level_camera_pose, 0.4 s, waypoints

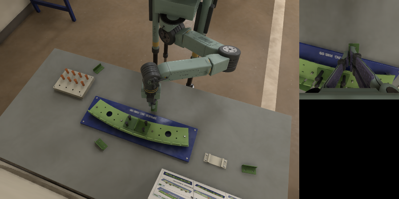R -16 896 489, 0 100 1, 100 0 -9, 2. Base. Camera 1823, -3 87 50, 100 3 0
R496724372500600501600500491002 B500500500

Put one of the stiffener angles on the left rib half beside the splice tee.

R499722349500600500598500480000
